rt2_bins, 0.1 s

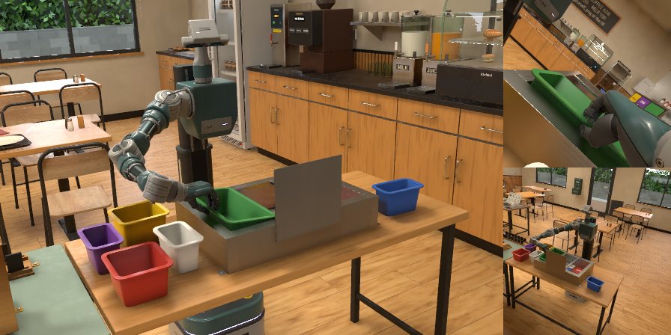R 549 -241 136, -8 47 -88, -21 85 47, 3, tips 16 37 123, 21 57 125, 4 53 124, -13 50 121, -27 54 109. Base. Camera 1946 -867 756, -83 47 -31, 50 86 -4

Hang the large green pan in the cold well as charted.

0 128 127 129 128 128 128 213 128 122 128 128 134 128 128 133 128 128 137 129 128 133 128 128 128 128
